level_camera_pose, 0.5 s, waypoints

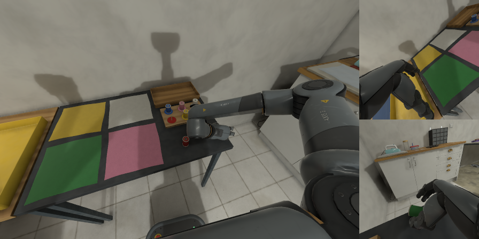R 214 530 417, 24 71 66, 94 -1 -34, 54, tips 17 11 123, 27 82 124, 6 82 124, -13 40 67. L -550 323 103, 0 100 0, 21 0 -98, 96, tips 17 13 122, 29 -106 123, 6 -107 125, -18 -107 121. Base. Head -12 48. Camera 553, 0 74 67, 100 0 0
R554633354524571566594499466054t500500500i500500500m500500500r500500500 L362581276500600500521500402096t500500500i500500500m500500500r500500500 B500500500 E500500

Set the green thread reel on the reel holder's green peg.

R554637354524571566594500466054
